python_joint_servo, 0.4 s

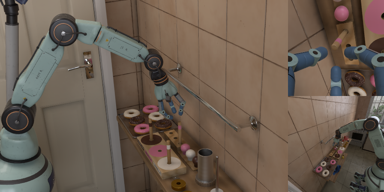R joints 2 18 93 1 40 -147, 569 -16 173, 31 0 -95, -78 57 -26, 30, tips 0 -23 146, 20 12 147, -20 12 146. Torso joints 189. Base. Camera 233 -1442 903, 14 90 -40, 98 -18 -7
arm.servo_j([0.030, 0.322, 1.622, 0.019, 0.693, -2.573])
arm.gripper.move(0.030)
arm.move_thumb(0.000, -0.023, 0.146)
arm.move_index(0.020, 0.012, 0.147)
arm.move_middle(-0.020, 0.012, 0.146)
torso.move(0.189)
base.move(0.000, 0.000, 0.000)

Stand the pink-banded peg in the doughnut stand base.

arm.servo_j([0.033, 0.400, 1.609, 0.026, 0.620, -2.582])
arm.move_index(0.020, 0.011, 0.146)
